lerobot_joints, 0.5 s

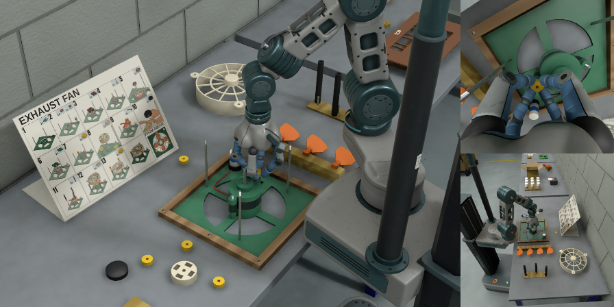R joints 29 -84 4 136 0 39 21, 357 137 887, 0 0 -100, 83 56 0, 17, tips 0 -18 157, 19 0 157, 0 18 157, -17 0 157. Torso joints 577. Base. Camera -609 1089 2024, 58 -52 -63, -67 -74 0
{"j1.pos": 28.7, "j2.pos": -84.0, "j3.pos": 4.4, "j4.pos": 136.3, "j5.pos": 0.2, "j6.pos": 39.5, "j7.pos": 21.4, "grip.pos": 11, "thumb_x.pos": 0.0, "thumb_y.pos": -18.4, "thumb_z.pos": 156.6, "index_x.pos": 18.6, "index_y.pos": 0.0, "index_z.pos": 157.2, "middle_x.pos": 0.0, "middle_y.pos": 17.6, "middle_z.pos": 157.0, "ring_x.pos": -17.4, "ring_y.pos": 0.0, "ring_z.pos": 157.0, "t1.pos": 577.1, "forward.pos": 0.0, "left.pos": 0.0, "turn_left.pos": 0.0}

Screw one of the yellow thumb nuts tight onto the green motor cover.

{"j1.pos": 28.6, "j2.pos": -83.8, "j3.pos": 4.3, "j4.pos": 136.3, "j5.pos": 0.2, "j6.pos": 39.7, "j7.pos": 24.1, "grip.pos": 3, "thumb_x.pos": 0.0, "thumb_y.pos": -19.8, "thumb_z.pos": 156.7, "index_x.pos": 19.9, "index_y.pos": 0.0, "index_z.pos": 157.4, "middle_x.pos": 0.0, "middle_y.pos": 18.9, "middle_z.pos": 157.1, "ring_x.pos": -18.7, "ring_y.pos": 0.0, "ring_z.pos": 157.1, "t1.pos": 577.2, "forward.pos": 0.0, "left.pos": 0.0, "turn_left.pos": 0.0}
